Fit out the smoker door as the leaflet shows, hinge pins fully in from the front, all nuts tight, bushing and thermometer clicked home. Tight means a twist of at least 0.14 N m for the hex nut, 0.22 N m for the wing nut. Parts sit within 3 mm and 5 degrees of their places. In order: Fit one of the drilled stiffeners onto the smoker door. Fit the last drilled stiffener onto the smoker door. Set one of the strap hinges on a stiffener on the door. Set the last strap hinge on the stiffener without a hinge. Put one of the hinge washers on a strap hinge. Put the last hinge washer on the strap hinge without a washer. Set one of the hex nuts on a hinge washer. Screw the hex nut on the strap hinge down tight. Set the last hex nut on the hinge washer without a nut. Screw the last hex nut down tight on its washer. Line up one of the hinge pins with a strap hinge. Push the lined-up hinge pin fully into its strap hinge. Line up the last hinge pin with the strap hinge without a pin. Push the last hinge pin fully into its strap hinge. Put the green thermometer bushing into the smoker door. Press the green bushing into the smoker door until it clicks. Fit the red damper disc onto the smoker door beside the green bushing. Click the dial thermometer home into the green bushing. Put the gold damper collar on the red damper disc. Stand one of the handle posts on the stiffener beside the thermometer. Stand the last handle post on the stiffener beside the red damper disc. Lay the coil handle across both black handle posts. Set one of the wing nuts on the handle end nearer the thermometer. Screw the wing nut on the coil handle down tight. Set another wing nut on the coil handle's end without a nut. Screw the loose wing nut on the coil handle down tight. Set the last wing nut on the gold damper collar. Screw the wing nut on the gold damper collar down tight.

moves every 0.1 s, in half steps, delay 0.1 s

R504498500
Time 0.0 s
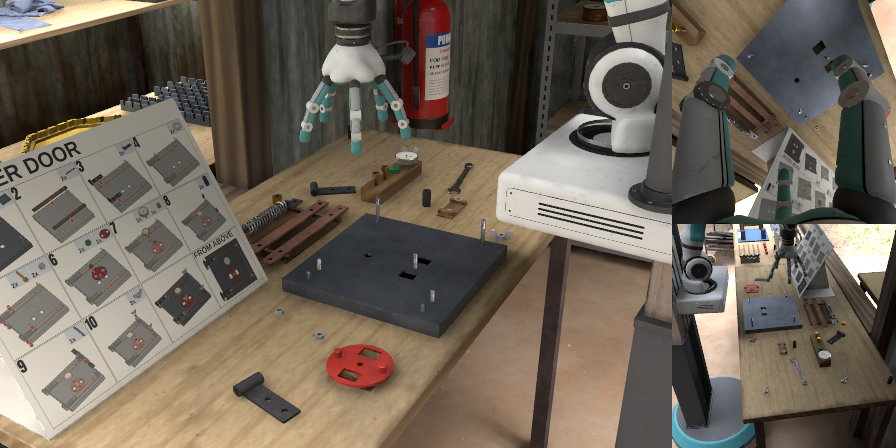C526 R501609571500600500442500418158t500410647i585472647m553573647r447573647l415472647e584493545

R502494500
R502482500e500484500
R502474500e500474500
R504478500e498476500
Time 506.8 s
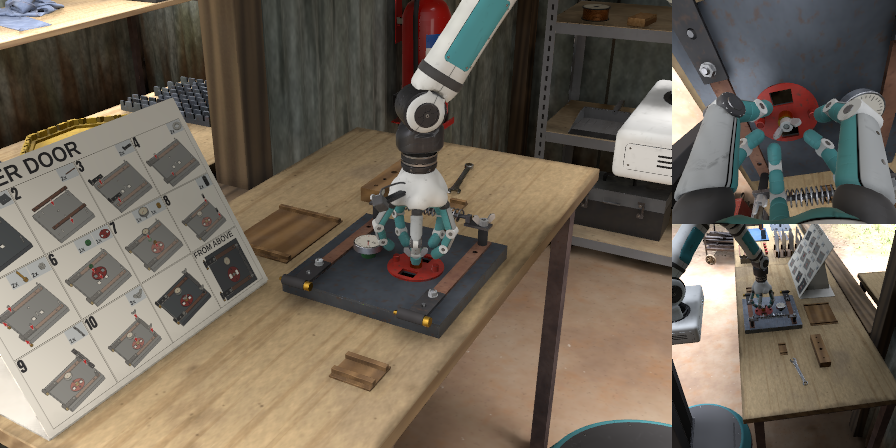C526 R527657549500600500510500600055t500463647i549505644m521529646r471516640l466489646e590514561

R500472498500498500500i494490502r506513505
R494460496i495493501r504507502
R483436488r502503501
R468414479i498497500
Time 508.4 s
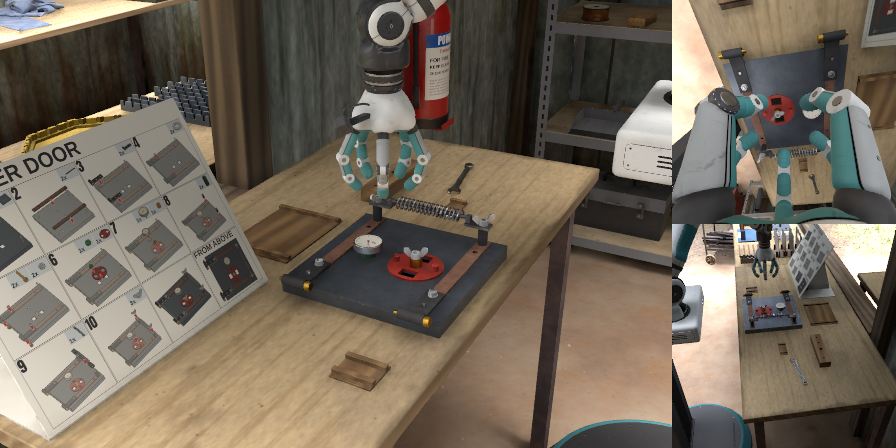C526 R512620539500600500506500600070t500457647i541487647m525535646r474535646l459487646e599506560

hold
hold
hold
hold
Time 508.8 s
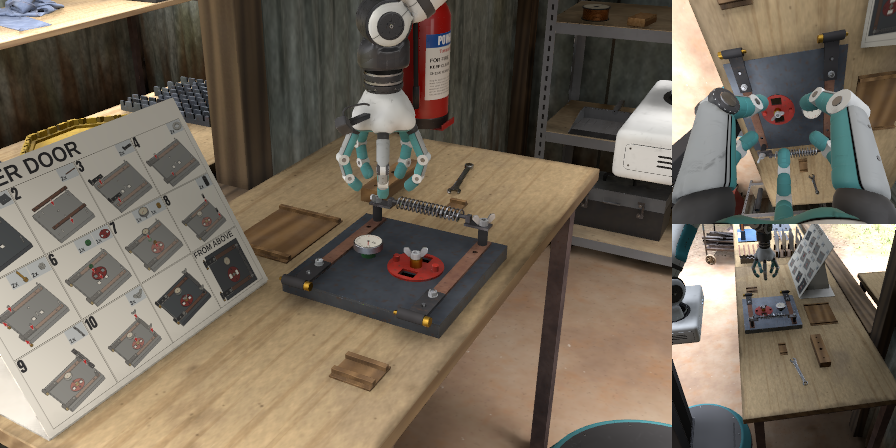C526 R512620539500600500506500600070t500457647i541487647m525535646r474535646l459487646e599506560

hold
hold
hold
hold
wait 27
done
